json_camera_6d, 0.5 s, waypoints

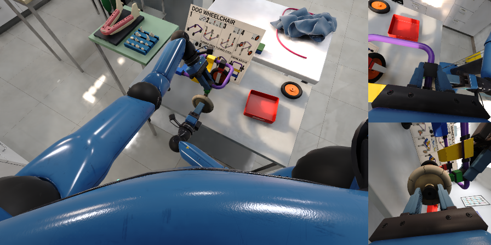R 80 -72 828, 48 -73 48, 13 -48 -87, 41. L 113 -174 761, 58 68 45, -48 73 -48, 30. Base. Camera 821, 0 -41 -91
{"right": {"position": [0.080, -0.072, 0.828], "rotation": [-0.865, -0.484, 0.134, 0.133, -0.479, -0.868], "gripper": 0.041}, "left": {"position": [0.113, -0.174, 0.761], "rotation": [0.656, -0.064, -0.752, -0.482, 0.731, -0.483], "gripper": 0.030}, "base": [0.000, 0.000, 0.000]}

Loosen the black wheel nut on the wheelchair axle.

{"right": {"position": [0.080, -0.072, 0.828], "rotation": [-0.270, -0.644, -0.716, 0.833, 0.217, -0.509], "gripper": 0.041}, "left": {"position": [0.113, -0.174, 0.760], "rotation": [0.656, -0.061, -0.752, -0.484, 0.730, -0.482], "gripper": 0.000}, "base": [0.000, 0.000, 0.001]}
